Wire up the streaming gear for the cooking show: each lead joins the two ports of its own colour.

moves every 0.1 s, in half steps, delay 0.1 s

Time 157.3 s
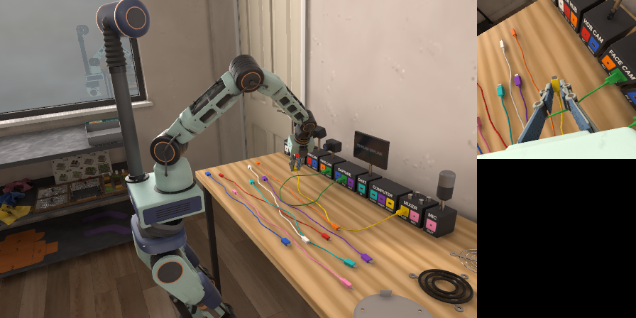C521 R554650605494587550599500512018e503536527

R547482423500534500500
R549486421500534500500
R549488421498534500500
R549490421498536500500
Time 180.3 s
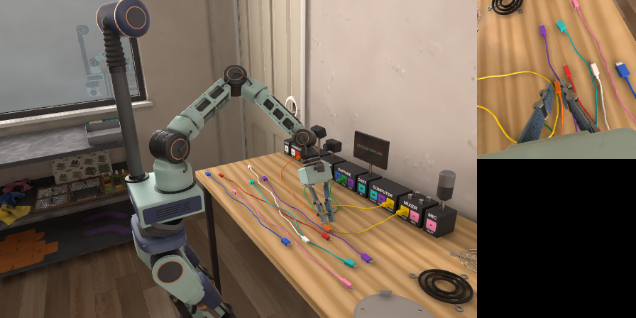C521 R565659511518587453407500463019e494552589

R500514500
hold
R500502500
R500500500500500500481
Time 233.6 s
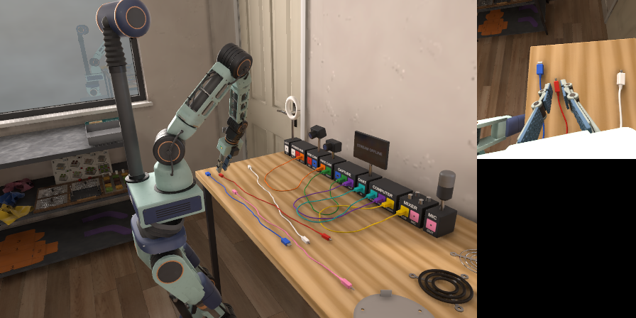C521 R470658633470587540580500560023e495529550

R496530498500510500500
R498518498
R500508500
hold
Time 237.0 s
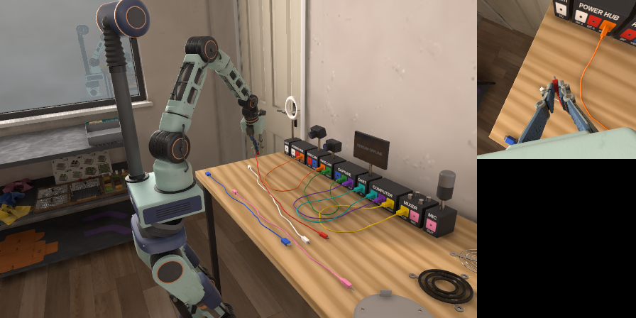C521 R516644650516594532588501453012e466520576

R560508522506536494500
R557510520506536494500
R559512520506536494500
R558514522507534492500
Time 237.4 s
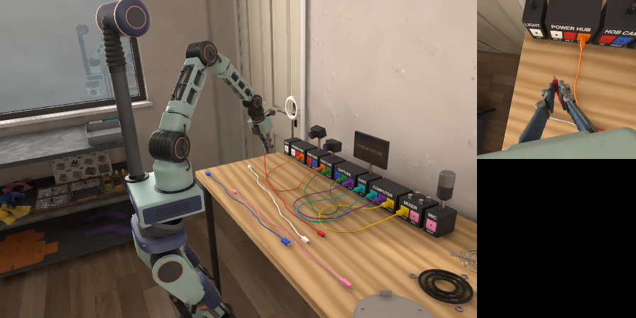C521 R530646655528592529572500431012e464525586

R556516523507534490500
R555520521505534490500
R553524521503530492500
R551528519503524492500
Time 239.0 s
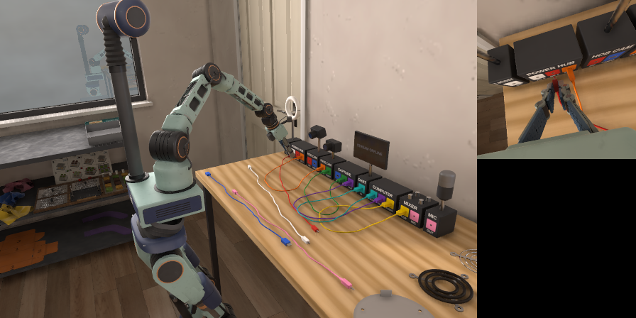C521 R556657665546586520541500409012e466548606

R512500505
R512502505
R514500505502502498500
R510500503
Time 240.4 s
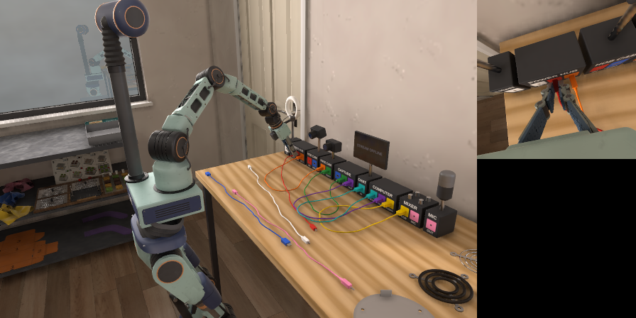C521 R559657667546587520541500409012e470551606

R512500503
R506500500
R502500498
R498500498
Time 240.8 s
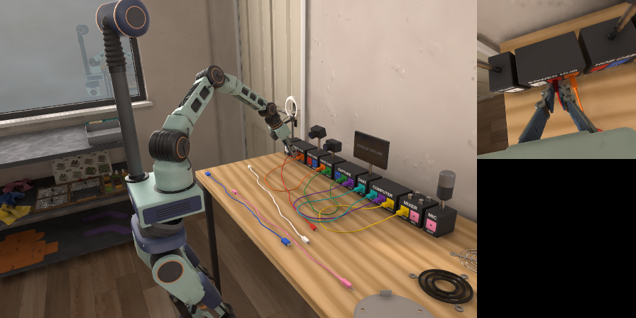C521 R559657667546586521541500409012e469550606

hold
hold
R500500496498500500511
hold
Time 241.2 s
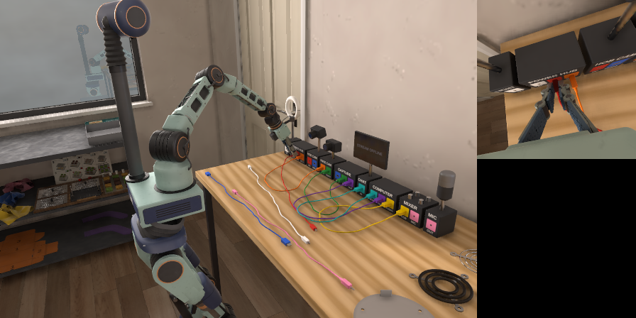C521 R559657667547586521541500409012e468550606

hold
R498500502
R498498500
R494490492
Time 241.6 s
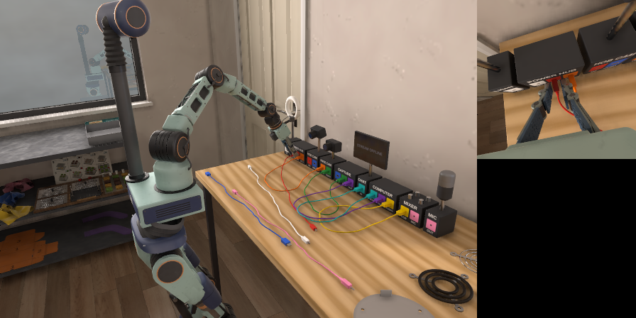C521 R559657667547586520541499409023e468550606

R487480479500502500500
R479472457500508500500
R476466433500516500500
R479468417500522500500
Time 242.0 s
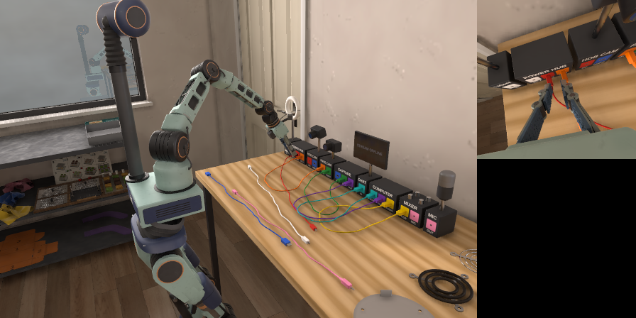C521 R556652660548586519537500407023e465544604

R482474405500528502500
R488482401498530502500
R490486398498532500500
R492488398498532500500
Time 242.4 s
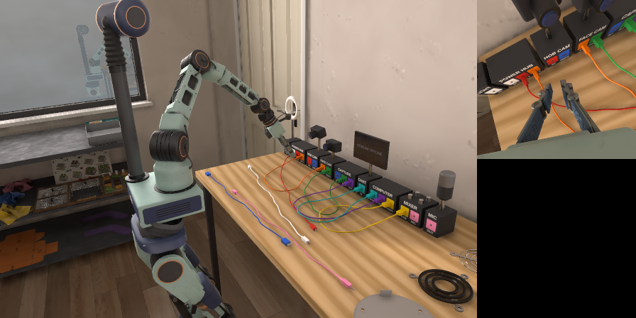C521 R552646639550586509518500402023e457535600

R493492396498532502500
R495494396498532502500
R495496396498532500500
R496498398500532500500
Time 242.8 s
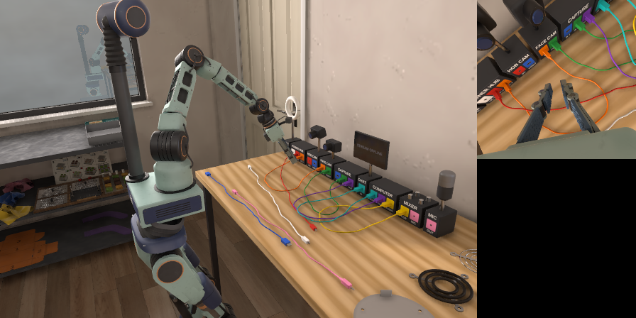C521 R551645616550586497494500400023e451530597

R497500396500532500500
R499500396498532500500
R497502396498532500500
R497504396498532502500
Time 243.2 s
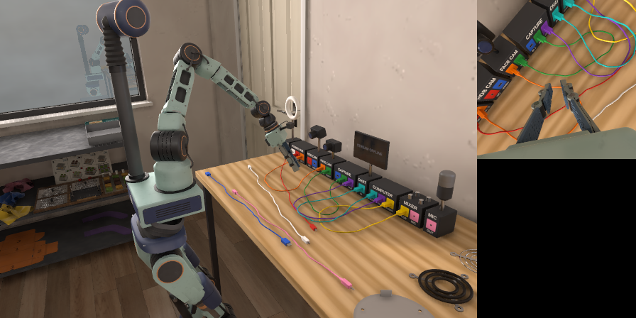C521 R551644593548586486470501405023e450528595

R499504396498532502500e514506501
R502504398500530500500e516508501
R500506398500530500500e524506498
R502506398498532500500e532506496
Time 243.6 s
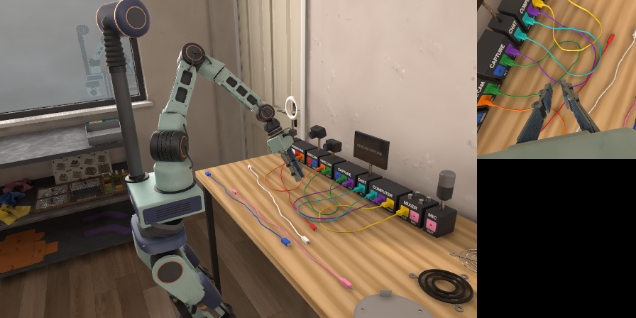C521 R551645570543587475449501414023e453528594

R502508398498532500500e538508496
R500512398500532500500e542510493
R500512398500530500500
R502514398498530500500
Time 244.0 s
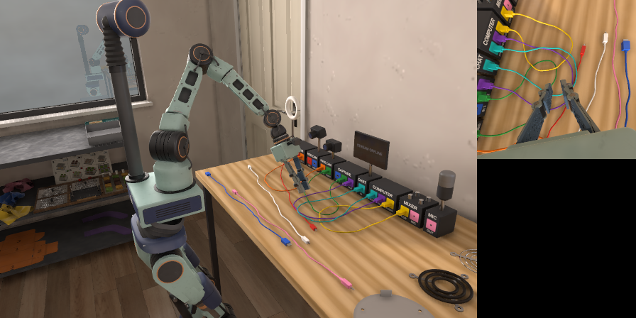C521 R551647548536587465430501429023e462530592

R502516398498530500500
R502520402500532500500
R502522404500530500500
R501526420500524500500
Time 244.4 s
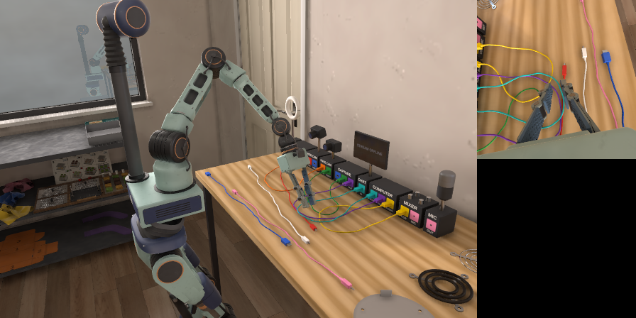C521 R552651526526587458415500447023e474533589

R500526438500518500500
R500522462500510500500
R501514482500504500500
hold
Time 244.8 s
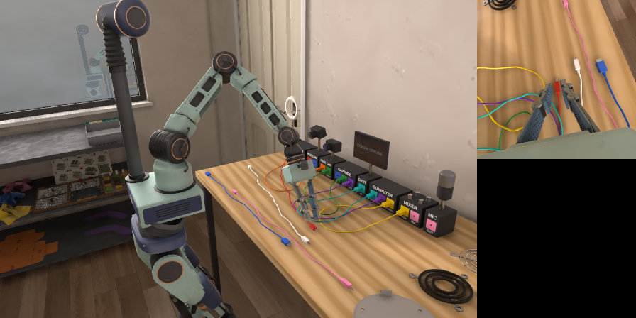C521 R552656514521587455409500458023e485537584

hold
hold
R502500500
R502502500
R500508502500506500500
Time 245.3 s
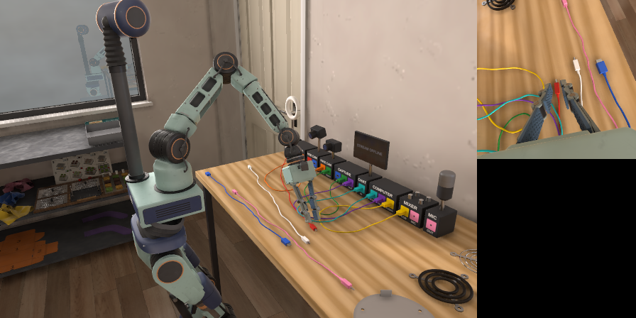C521 R553657513521587455409500458023e486538584

R500516504498512500500
R502528506498516500500
R504532506500516498500
R502526502500512500500
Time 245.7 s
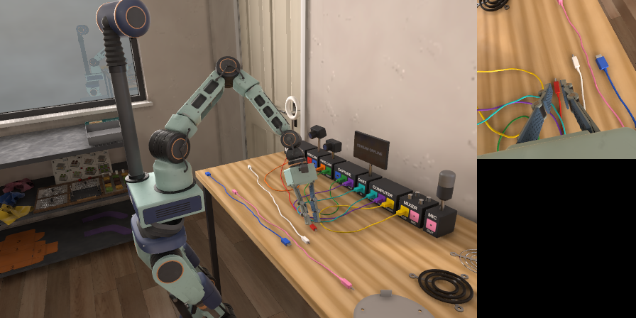C521 R553660514517586453406500465023e488543588

R500514502
R498506500
hold
R498504500500500500500
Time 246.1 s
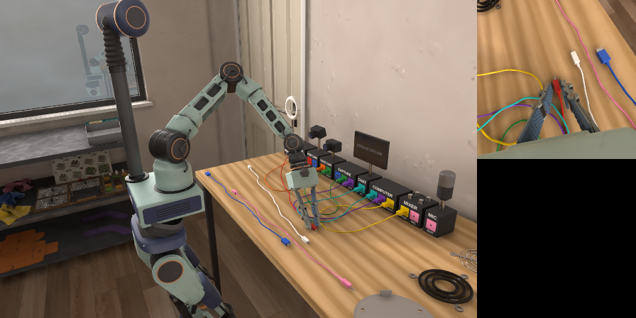C521 R553663515515586452405500470023e490547589

R498504500500500500490
R498504500500500500490
R500504500502500500478
hold
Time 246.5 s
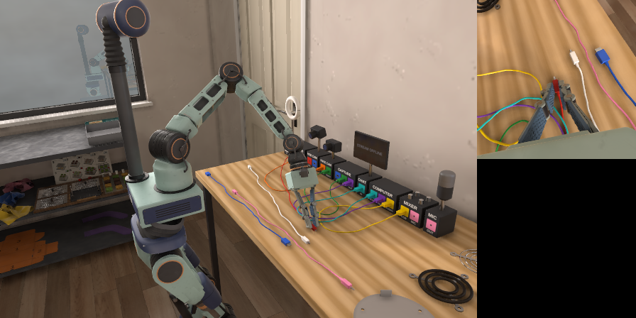C521 R553664514515586452404500470013e490548590

hold
R502504502
hold
hold
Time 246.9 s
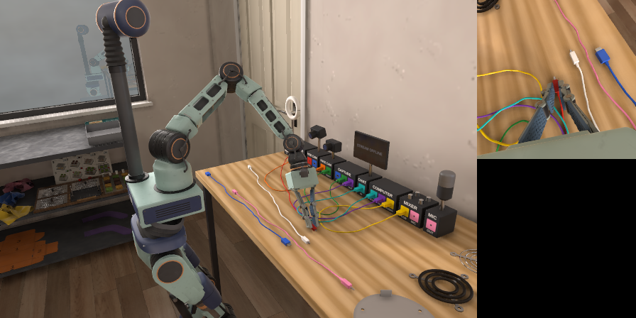C521 R553664514515586452404500471012e490548590

R503492508500496500500
R501478516500492500500
R498460532500486500500
R499450550500478500500
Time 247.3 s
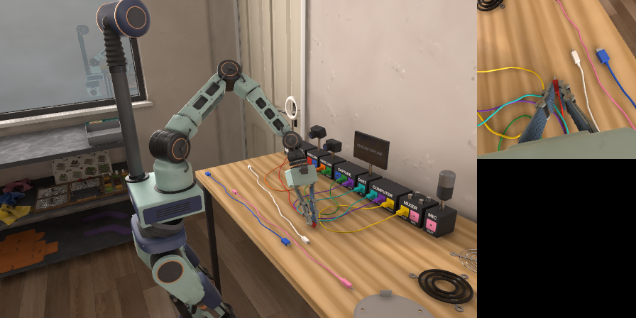C521 R553661517517586452406500467012e488546590

R500454566500472500500
R501462576500468500500
R501468582498466500500
R501474586498464500500
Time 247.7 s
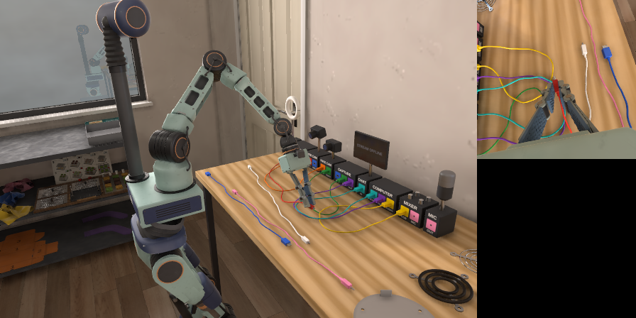C521 R553651532528586458416501446012e475536592

R501480586500466500500
R503484586500466502500
R504486590500464502500
R504488592500464500500
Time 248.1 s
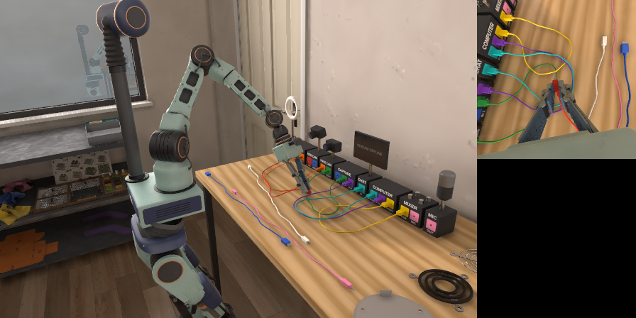C521 R553647552537586466433499426012e463531593

R504492590500466500500
R504492590502466500500
R504494590502464500500
R504496590502464500500
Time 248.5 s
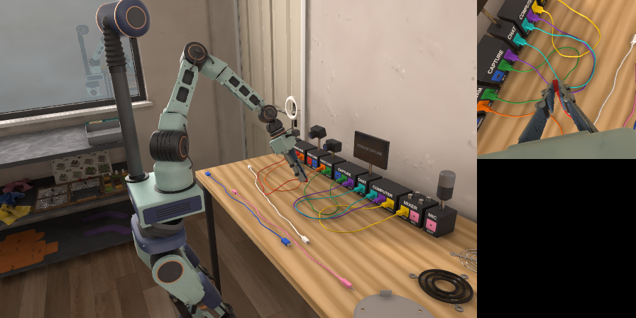C521 R553645572545586477455500411012e456528592

R506498590500464500500
R508500592500464500500
R508502590500466500500
R508502590502466500500
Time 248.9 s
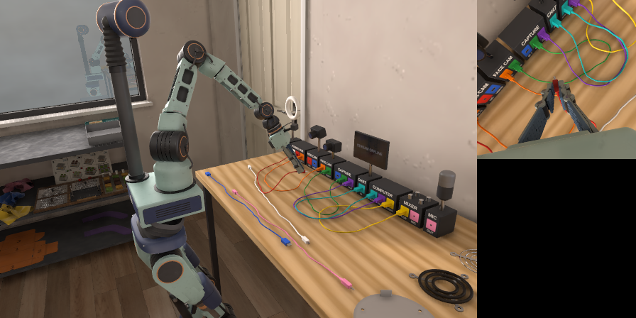C521 R555644592550586489481499402012e455526591

R508504590502464500500
R510506590502464500500
R514510589502466500500
R514514589502464500500
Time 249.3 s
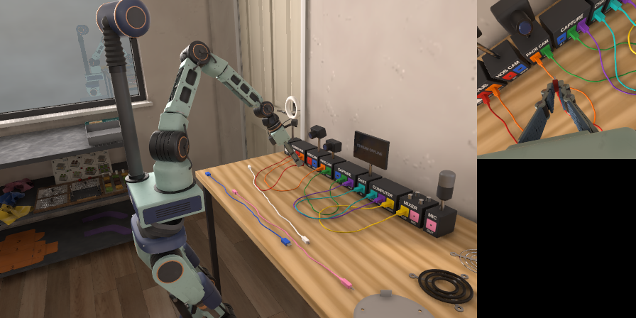C521 R556646612551586503507499400012e458526590

R516518587502464500500
R519520583502466500500
R523526577502470500500
R526530564502478500500
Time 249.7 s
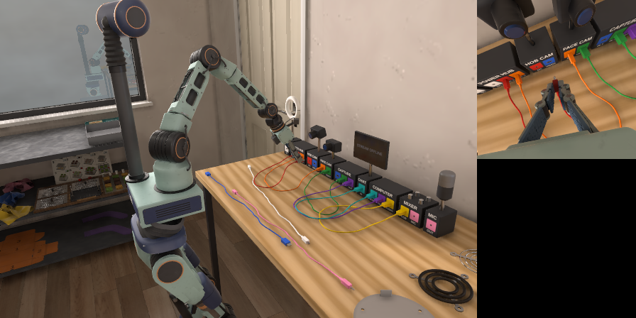C521 R560650631548586516533499405012e467530589

R525530549502486500500
R522528535
R515520519500498498500
R508510507
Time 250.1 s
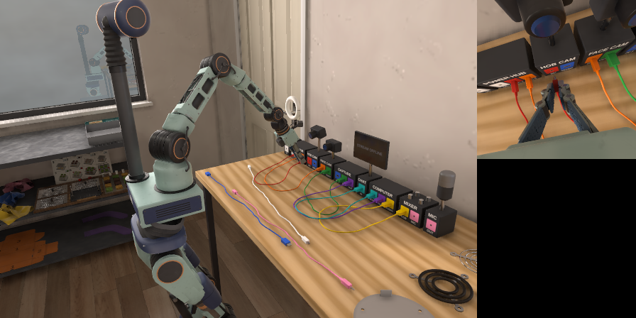C521 R565656641546586521541500409012e476537591

R504504502
hold
hold
hold
R506498504
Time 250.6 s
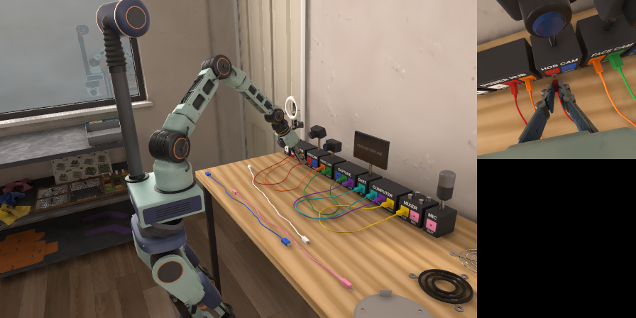C521 R565657641547586521541499409012e477539593

R512498505502500502500
R514500505
R514500505500500500500
R512500507
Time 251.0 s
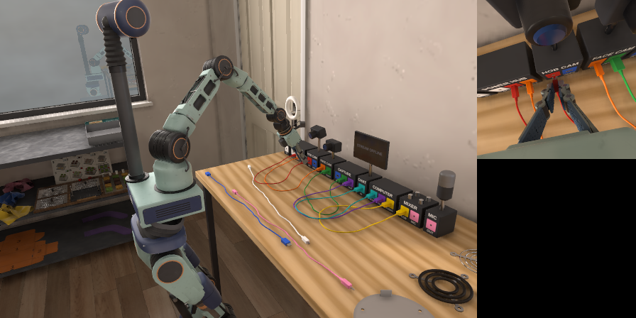C521 R568657642546586521541500409012e479540592

R514500505
hold
R508500503
hold
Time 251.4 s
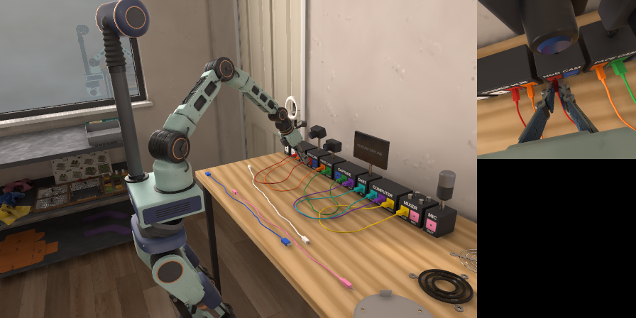C521 R569657643546586521541500409012e480541593

hold
R514500505
R520500507
R523500509
R521500509
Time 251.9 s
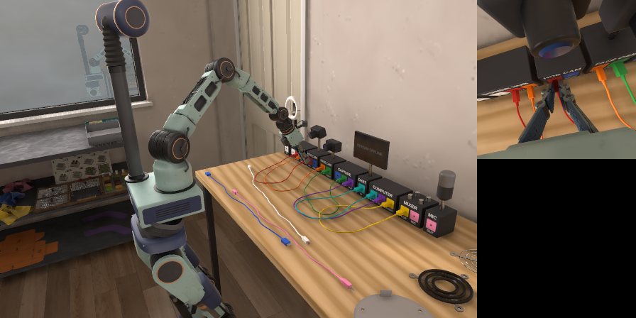C521 R570657644546587520541500409012e480542593

hold
hold
R512502505
R504502502
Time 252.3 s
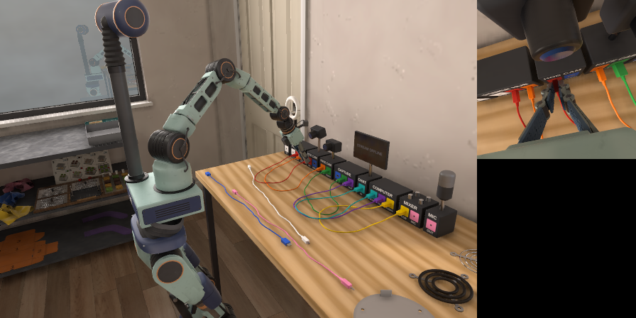C521 R570657644545587520541500409012e481542593

R500500500
R498500498
R498500498
hold
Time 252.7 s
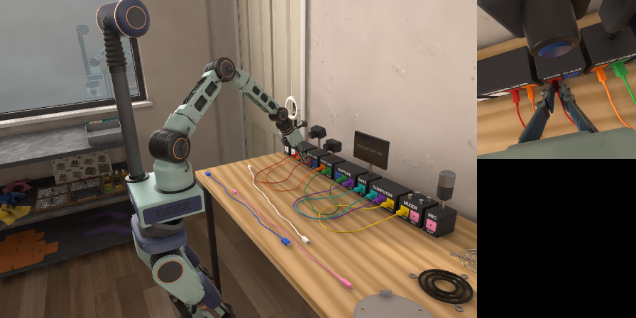C521 R570657644546586521541500409012e480541593

hold
R498500498500500500511
hold
hold
hold
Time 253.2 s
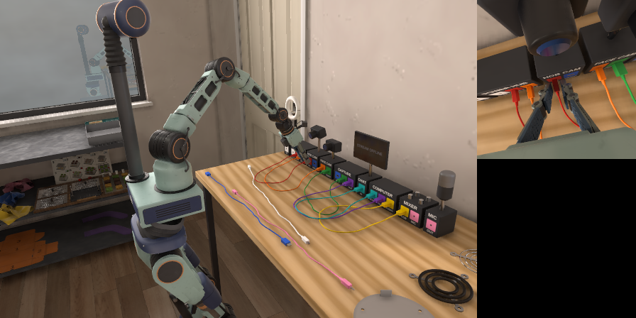C521 R570657643547586521541500409023e480541593

R496494500
R486486497
R472474496500494500500
R460466495500488500500
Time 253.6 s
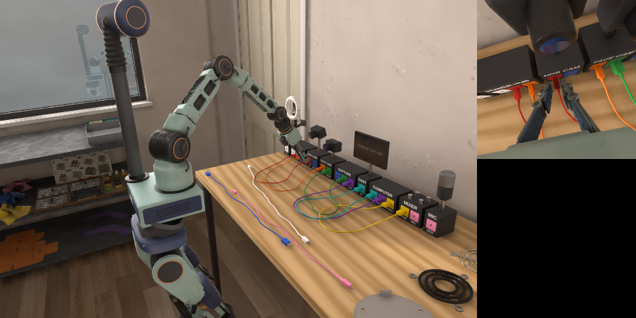C521 R567655643546586521542500409023e478539592

R452464495500480500500
R448472499500472500500
R448478501500466500500
R448482503500464502500
